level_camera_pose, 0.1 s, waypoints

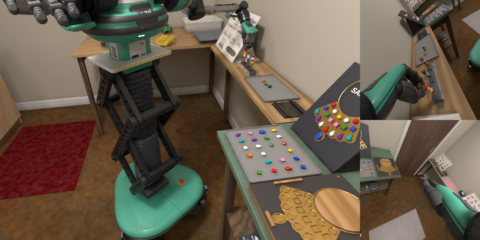R -225 71 418, 0 100 0, 70 0 -72, 30, tips 55 104 74, 27 143 97, 5 153 102, -18 145 97, -40 123 85. L 372 414 1387, 1 100 -1, -38 1 93, 6, tips 14 -35 124, 21 -58 126, 4 -53 124, -13 -49 122, -28 -51 109. Base. Camera 1334, -2 55 84, 100 4 0
R444518355500600500570500428030t500500500i500500500m500500500r500500500l500500500 L593604597501600499462501593006t500500500i500500500m500500500r500500500l500500500 B500500500

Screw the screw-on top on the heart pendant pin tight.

R444518355500600500570500428029m500500499l500501499 L593603597500600499463501593009t500502500i500498500m500497500r500497500l500497500
